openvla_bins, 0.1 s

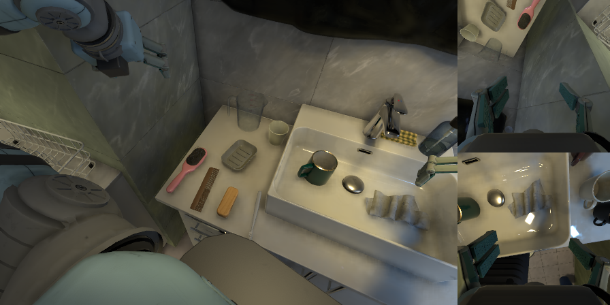R 486 92 484, 0 62 78, 81 46 -37, 120. L -180 -166 444, -5 -3 100, -99 14 -5, 93. Camera 643, 0 -62 -78

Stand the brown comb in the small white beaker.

128 128 128 128 128 128 255 132 138 143 119 129 135 118
